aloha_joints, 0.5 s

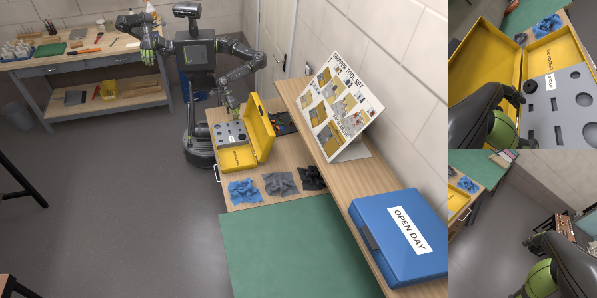R joints -17 134 60 102 -67 83 -131, 406 -213 505, 0 0 -100, 100 0 0, 96, tips 15 -12 123, 21 106 124, 4 106 125, -13 107 122, -28 104 102. L joints 92 47 -101 108 51 -86 100, 525 244 135, 0 0 -100, -82 -57 0, 62, tips 15 -8 125, 24 -86 126, 6 -85 125, -10 -40 66, -22 -39 60. Torso joints 420. Base. Camera 2005 266 1397, -68 -4 -73, 0 100 -6
[1.599, 0.821, -1.762, 1.883, 0.888, -1.499, 1.751, 0.65, 0.015, -0.008, 0.125, 0.024, -0.086, 0.126, 0.006, -0.085, 0.125, -0.010, -0.040, 0.066, -0.022, -0.039, 0.060, -0.298, 2.341, 1.054, 1.785, -1.163, 1.451, -2.295, 1.00, 0.015, -0.012, 0.123, 0.021, 0.106, 0.124, 0.004, 0.106, 0.125, -0.013, 0.107, 0.122, -0.028, 0.104, 0.102, 0.420, 0.000, 0.000, 0.000]

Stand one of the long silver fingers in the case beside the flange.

[1.599, 0.822, -1.762, 1.884, 0.888, -1.499, 1.752, 0.73, 0.015, 0.013, 0.123, 0.015, -0.102, 0.124, 0.006, -0.044, 0.076, -0.010, -0.040, 0.066, -0.021, -0.039, 0.059, -0.298, 2.340, 1.054, 1.785, -1.163, 1.451, -2.295, 1.00, 0.015, -0.012, 0.123, 0.021, 0.106, 0.124, 0.004, 0.106, 0.125, -0.013, 0.107, 0.122, -0.028, 0.104, 0.102, 0.420, 0.000, 0.000, -0.001]
